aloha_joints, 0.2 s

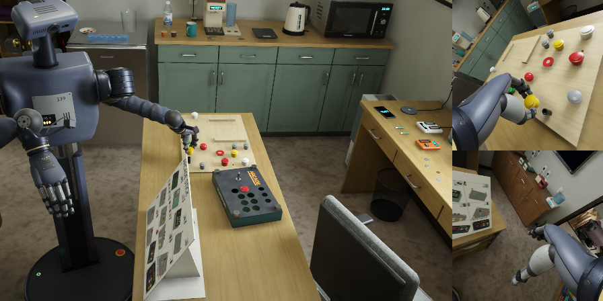R joints 85 29 -70 116 59 -94 65, 499 -34 352, 0 0 -100, 97 26 0, 96, tips 15 -12 123, 21 106 124, 4 106 125, -13 107 122, -28 104 102. L joints -59 -1 55 130 8 -85 89, -29 539 66, 0 0 -100, 59 -81 0, 28, tips 15 -25 124, 23 -68 125, 6 -67 125, -10 -40 62, -21 -39 56. Torso joints 769. Base. Camera 1470 -32 1130, -74 38 -55, 41 91 7
[-1.035, -0.015, 0.966, 2.269, 0.133, -1.488, 1.547, 0.29, 0.015, -0.025, 0.124, 0.023, -0.068, 0.125, 0.006, -0.067, 0.125, -0.010, -0.040, 0.062, -0.021, -0.039, 0.056, 1.492, 0.510, -1.226, 2.030, 1.032, -1.632, 1.140, 1.00, 0.015, -0.012, 0.123, 0.021, 0.106, 0.124, 0.004, 0.106, 0.125, -0.013, 0.107, 0.122, -0.028, 0.104, 0.102, 0.769, 0.000, 0.000, 0.000]

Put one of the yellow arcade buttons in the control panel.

[-1.033, 0.091, 1.004, 2.328, 0.204, -1.592, 1.523, 0.14, 0.016, -0.037, 0.121, 0.022, -0.062, 0.124, 0.006, -0.061, 0.123, -0.010, -0.040, 0.060, -0.020, -0.039, 0.055, 1.492, 0.508, -1.226, 2.028, 1.031, -1.633, 1.140, 1.00, 0.015, -0.012, 0.123, 0.021, 0.106, 0.124, 0.004, 0.106, 0.125, -0.013, 0.107, 0.122, -0.028, 0.104, 0.102, 0.769, 0.000, 0.000, 0.000]
